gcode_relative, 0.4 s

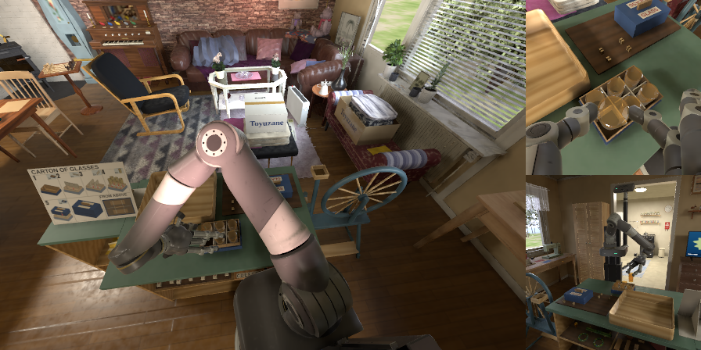R 430 279 176, 44 -51 -74, -74 -67 3, 39, tips 0 -33 176, 30 101 174, 0 29 178, -30 94 176. Base. Camera 31 133 914, 63 -20 -75, -29 -96 0

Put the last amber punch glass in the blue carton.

G91 G1 X-0.6 Y0.6 Z-22.3 A0.5 B-0.1 C0.0 S24.3
